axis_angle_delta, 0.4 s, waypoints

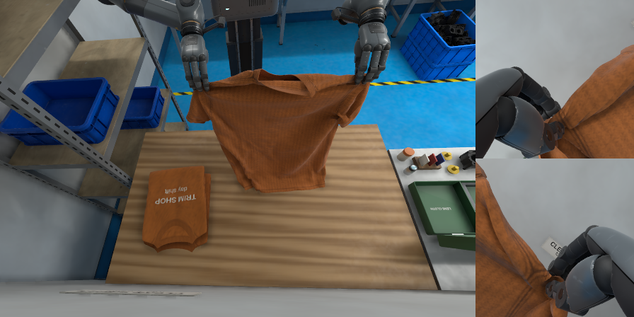R 608 -168 508, 49 -1 -87, 87 -1 49, 0, tips 17 46 120, 25 59 125, 6 59 125, -13 51 121. L 649 277 507, 48 -9 -87, -86 13 -49, 0, tips 18 -46 120, 25 -60 125, 6 -59 125, -13 -52 121. Base. Camera 1117 -70 957, -48 -3 -87, 8 99 -8

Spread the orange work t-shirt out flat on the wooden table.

right position: 1.6 -0.6 6.7; rotation: 0.00 -0.98 0.21 2.4; thumb: 0.6 3.0 -1.7; index: -0.2 -2.5 -1.2; middle: 0.0 -1.3 -0.7; ring: 0.0 0.0 0.0
left position: 1.6 -0.5 6.9; rotation: -0.05 -0.98 0.17 2.6; thumb: 0.4 -2.8 -1.6; index: -0.2 2.6 -1.2; middle: 0.0 1.2 -0.7; ring: 0.0 0.0 0.0
base: 0.0 0.0 0.0
